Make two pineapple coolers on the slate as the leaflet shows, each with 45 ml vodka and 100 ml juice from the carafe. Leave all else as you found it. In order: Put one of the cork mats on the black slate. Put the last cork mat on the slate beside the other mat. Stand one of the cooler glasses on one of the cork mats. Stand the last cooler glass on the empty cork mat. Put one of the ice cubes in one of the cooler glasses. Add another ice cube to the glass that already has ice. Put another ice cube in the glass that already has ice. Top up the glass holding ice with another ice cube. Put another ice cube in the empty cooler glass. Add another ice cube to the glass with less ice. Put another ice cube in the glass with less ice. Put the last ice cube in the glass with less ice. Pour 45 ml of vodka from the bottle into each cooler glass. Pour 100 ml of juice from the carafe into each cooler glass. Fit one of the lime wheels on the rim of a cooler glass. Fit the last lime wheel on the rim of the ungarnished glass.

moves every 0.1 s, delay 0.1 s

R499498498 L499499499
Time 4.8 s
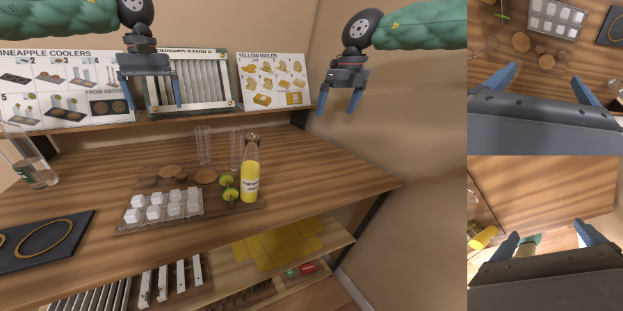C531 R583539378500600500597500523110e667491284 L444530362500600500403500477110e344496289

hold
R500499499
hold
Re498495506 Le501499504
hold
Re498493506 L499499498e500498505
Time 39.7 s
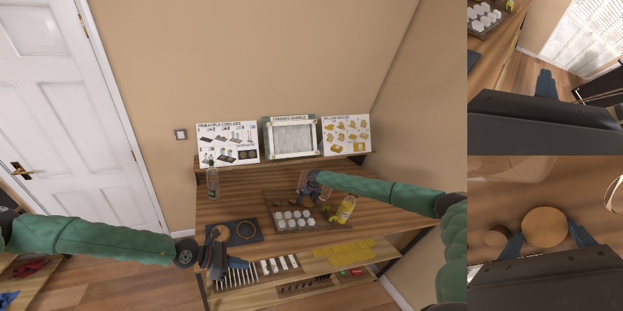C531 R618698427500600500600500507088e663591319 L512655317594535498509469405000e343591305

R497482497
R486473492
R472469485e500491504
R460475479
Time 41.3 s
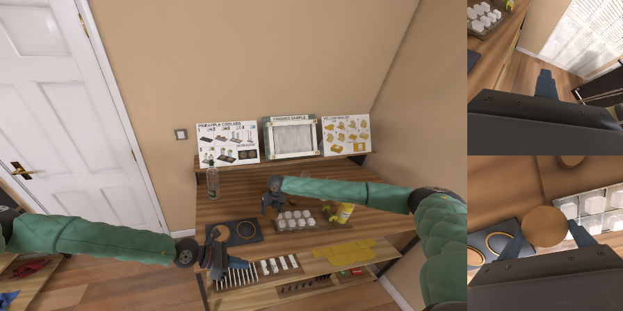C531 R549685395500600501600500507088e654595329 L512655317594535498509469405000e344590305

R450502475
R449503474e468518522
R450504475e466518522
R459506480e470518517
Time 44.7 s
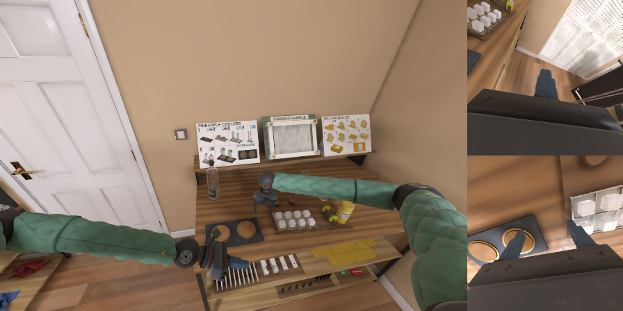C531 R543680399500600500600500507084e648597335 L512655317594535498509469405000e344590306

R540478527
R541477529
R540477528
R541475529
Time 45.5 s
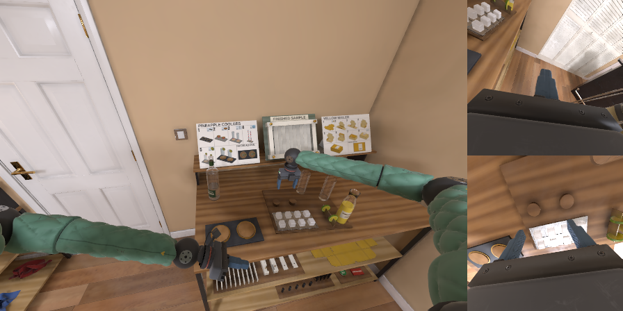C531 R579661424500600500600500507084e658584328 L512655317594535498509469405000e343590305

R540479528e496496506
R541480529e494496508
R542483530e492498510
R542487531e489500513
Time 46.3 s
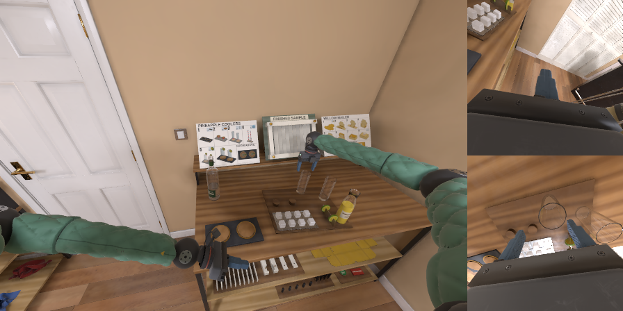C531 R614650451500600500600500507084e657579331 L512655316594535498510469405000e343590305

R507500505
hold
hold
hold
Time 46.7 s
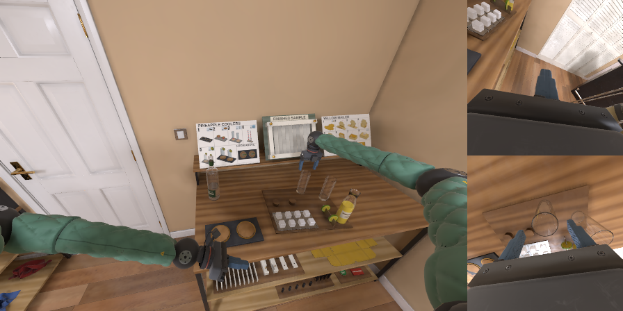C531 R617651453500600500600500507084e655580332 L512655316594535498509469405000e343590305

hold
R499505498
R499513497
R499523497
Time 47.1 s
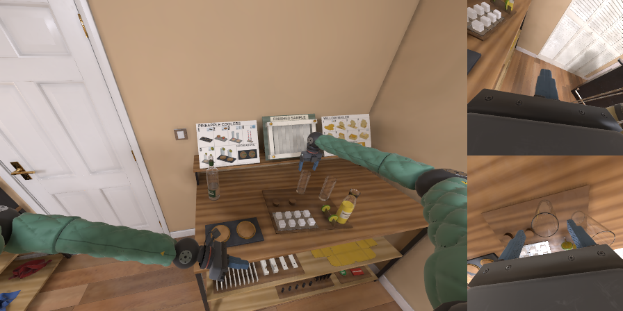C531 R617653453500600500600500507084e655580332 L512655316594535498509469405000e343590305

R499529497
R499526498
R499516499500500500461
R499507498
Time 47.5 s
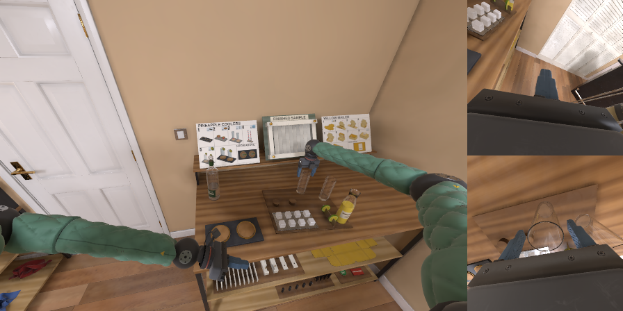C531 R617665453500600500600500507084e654585332 L512655316594535498509469405000e343590305

R499502498
R500499498
hold
hold
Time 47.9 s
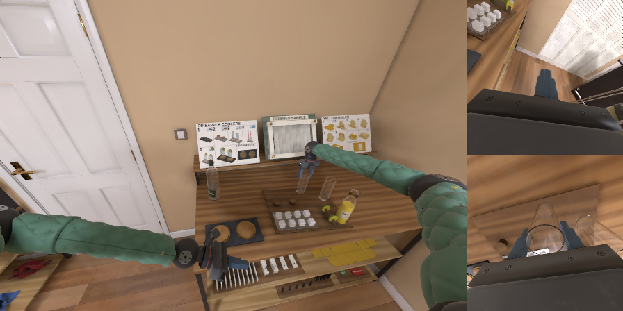C531 R617667453500600500600500507059e653586333 L512655316594535498509469405000e343590305

hold
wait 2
R499490498e493498508
R496483497
R484476491
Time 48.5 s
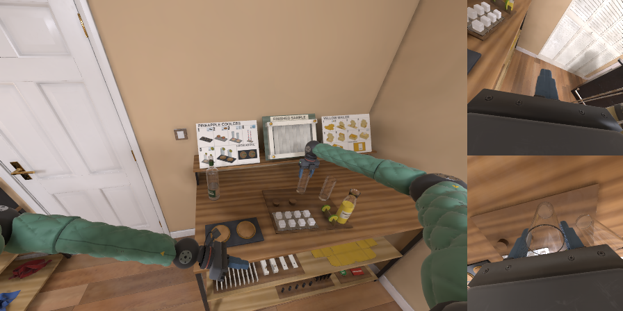C531 R617665452500600500600500507059e654585332 L512655316594535498509469405000e343590305

R469475482
R459480476
R452487473e496501504
R452492473e494502506
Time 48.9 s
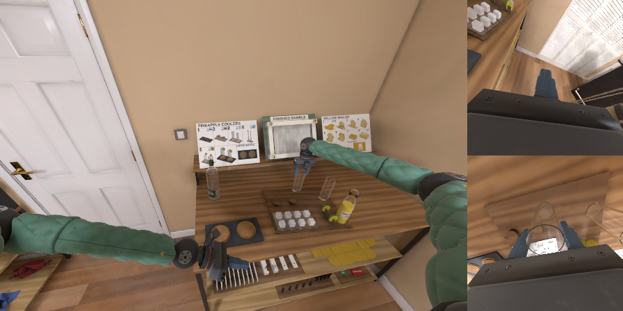C531 R603657445500600500600500507059e656582330 L511655316594535498509469405000e343590305

R451492473e493503507
R450494471e491505509
R451494471e490504510
R451495471
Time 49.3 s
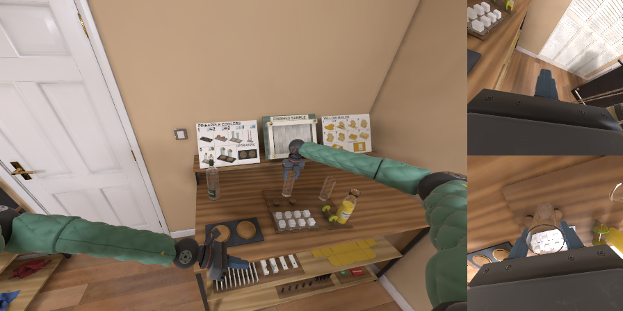C531 R582655433500600500600500507059e656582331 L512655316594535498509469405000e343590305

R451496471
R450497470
R450498470
R453499471e482507516
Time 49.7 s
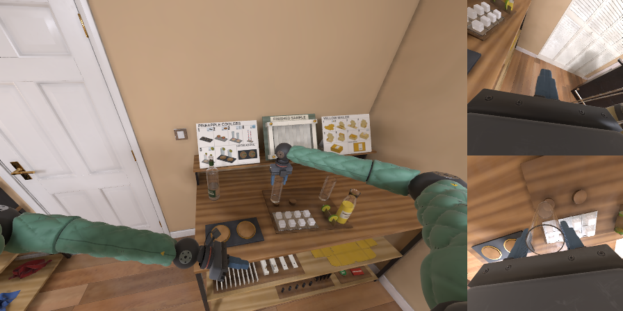C531 R561654421500600500600500507059e653584334 L512655316594535498509469405000e343590305

R451500470
R452500471
R453501470
R453500470
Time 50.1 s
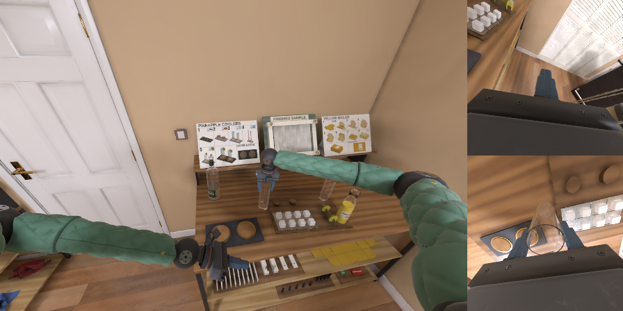C531 R541656409500600500600500507059e647587339 L512655316594535498509469405000e344590305

R452499470e473512519
R451499470e470510521
R451500470e468510521
R452500471
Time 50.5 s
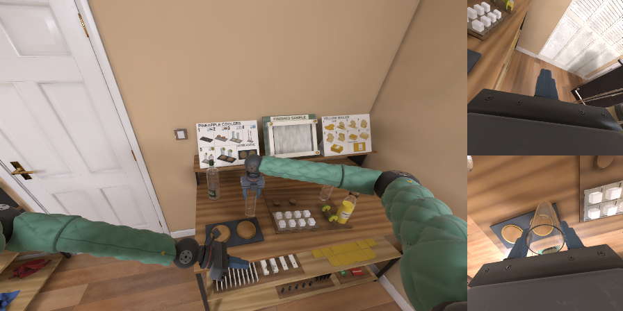C531 R520656396500600500600500507059e638592346 L512655316594535498509469405000e344590306

R451499470
R453499470
R454499470
R454499470e459511518
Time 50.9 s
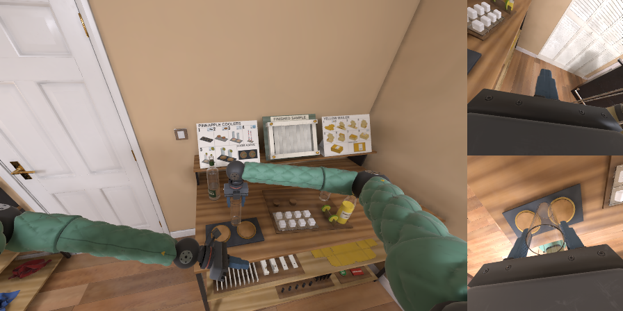C531 R499657383500600500600500507059e624597353 L512655316594535498509469405000e345590306

R458499473
R468498480
R481498488
R492498494
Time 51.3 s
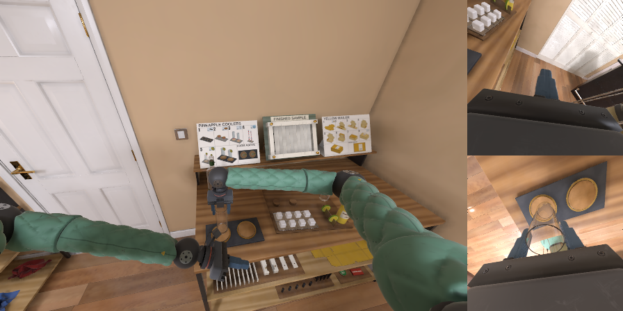C531 R484658374500600500600500507059e610601359 L513655316594534498509469405000e345589306

hold
hold
hold
hold
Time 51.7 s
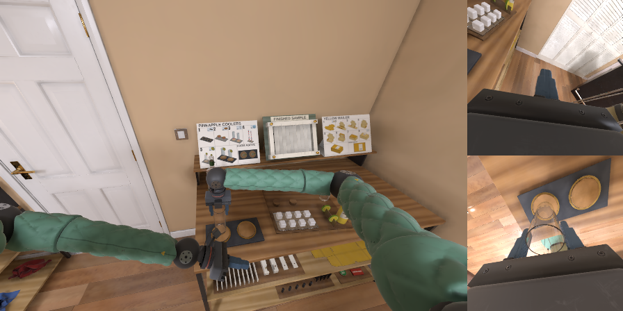C531 R482658373500600500600500507059e608602360 L512655316594535498509469405000e345589306

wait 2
R501498498
L503498497
R500498499
hold
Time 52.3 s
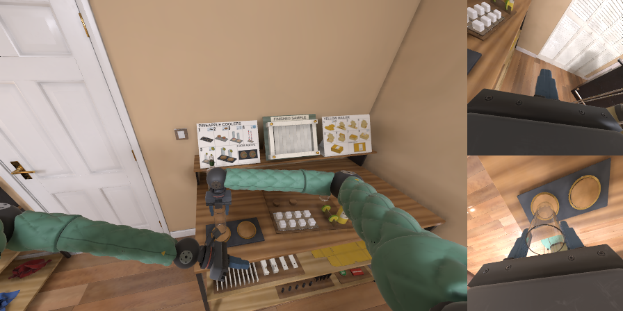C531 R483658373500600500600500507059e608602360 L513655316594534498509469405000e345589306

R500498499
R500502499
R500509498
R500513498
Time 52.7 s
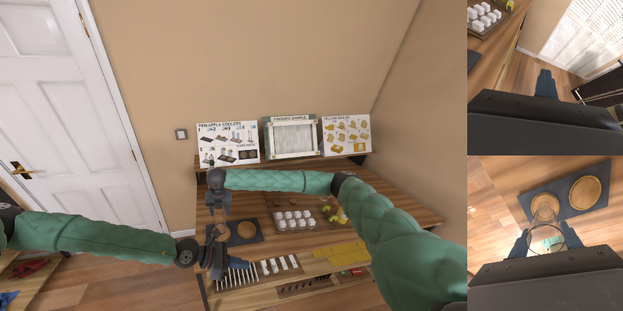C531 R483659373500600500600500507059e608603360 L513655316594534498509469405000e345589306

R500511499
R500507499
R500502499
R500500499500500500519
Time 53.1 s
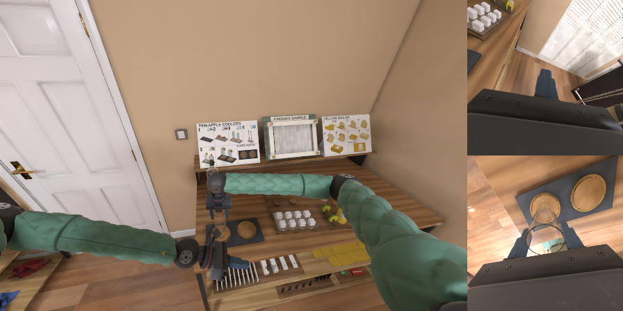C531 R482664373500600500600500507059e608605359 L512655316594535498509469405000e345589306

hold
hold
hold
R501495499
